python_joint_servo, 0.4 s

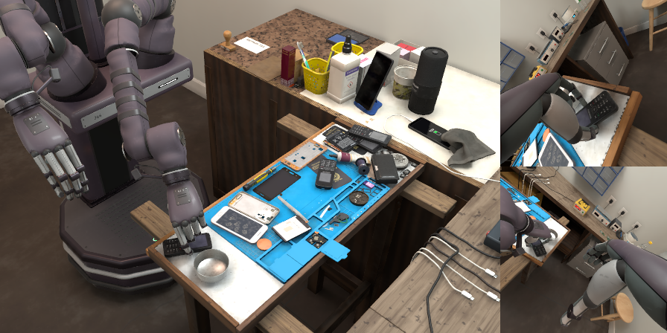R joints 13 3 -2 114 -16 23 -9, 537 -418 249, 0 0 -100, 100 0 0, 114, tips 15 -24 137, 21 109 141, 4 109 141, -13 110 136, -28 111 118. L joints -55 85 -33 62 6 11 11, 695 -243 19, 16 6 -99, -83 55 -10, 28, tips 16 -11 140, 15 -70 140, 7 -38 66, -10 -37 57, -23 -36 52. Torso joints 487. Camera 1359 -701 933, -54 54 -65, 71 70 -1
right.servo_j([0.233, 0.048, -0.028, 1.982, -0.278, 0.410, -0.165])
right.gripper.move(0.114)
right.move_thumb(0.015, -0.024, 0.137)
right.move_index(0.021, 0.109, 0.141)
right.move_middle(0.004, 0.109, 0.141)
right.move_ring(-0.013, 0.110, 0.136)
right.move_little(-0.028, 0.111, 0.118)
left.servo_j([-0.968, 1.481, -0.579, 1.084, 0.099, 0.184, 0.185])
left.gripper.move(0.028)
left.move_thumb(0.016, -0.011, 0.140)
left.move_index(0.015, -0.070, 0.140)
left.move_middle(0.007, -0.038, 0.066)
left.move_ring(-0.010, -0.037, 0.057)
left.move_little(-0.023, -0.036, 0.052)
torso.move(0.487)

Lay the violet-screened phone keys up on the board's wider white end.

right.servo_j([0.234, 0.049, -0.028, 1.981, -0.278, 0.410, -0.165])
left.servo_j([-0.967, 1.483, -0.579, 1.085, 0.100, 0.182, 0.185])
left.gripper.move(0.027)
left.move_thumb(0.016, -0.010, 0.140)
left.move_index(0.015, -0.071, 0.140)
